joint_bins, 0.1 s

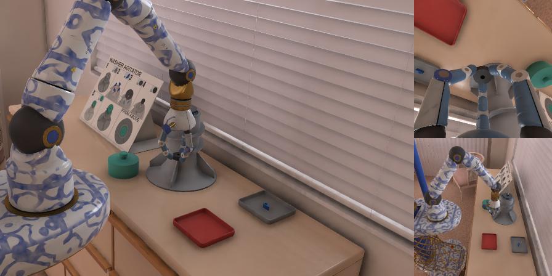R joints -16 28 -8 111 6 42 -88, 485 66 159, 0 0 -100, -2 100 0, 26, tips 0 -21 146, 17 10 146, -19 11 146. Torso joints 534. Base. Camera -245 -929 741, 59 71 -39, 78 -62 7

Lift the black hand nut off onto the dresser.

128 142 125 127 139 116 149 20 128 128 128 128 128 128 128 128 128 128 128 128 128
